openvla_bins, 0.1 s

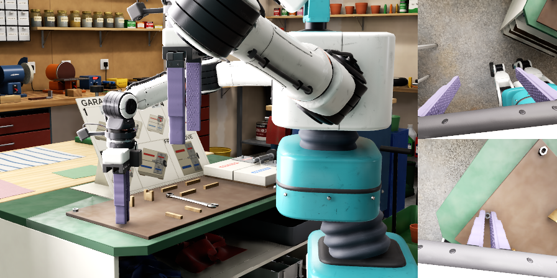R -198 180 1399, 0 99 17, 14 -17 98, 12. L -38 -15 1011, 0 99 17, 16 -16 97, 128. Base. Camera 437, 0 -99 -17

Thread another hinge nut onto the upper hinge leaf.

128 115 126 128 128 128 0 128 128 128 128 128 128 255 128 128 128
